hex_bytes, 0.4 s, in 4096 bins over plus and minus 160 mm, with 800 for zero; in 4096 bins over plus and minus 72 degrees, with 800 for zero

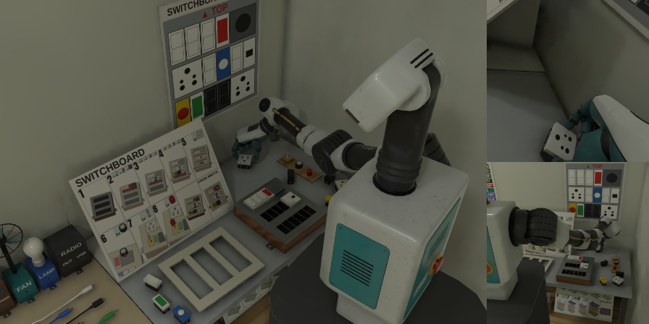R 8 1017 1291, -10 99 2, -98 -10 15, 27, tips 15 17 124, 15 75 125, 6 44 74, -10 40 66, -21 39 60. Base. Camera 1051, 0 63 78, 100 0 0

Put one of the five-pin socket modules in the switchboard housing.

8027FD806800800800E9C8359EC74684763273A8008007DF8017FF7D58047FF7D9800800800
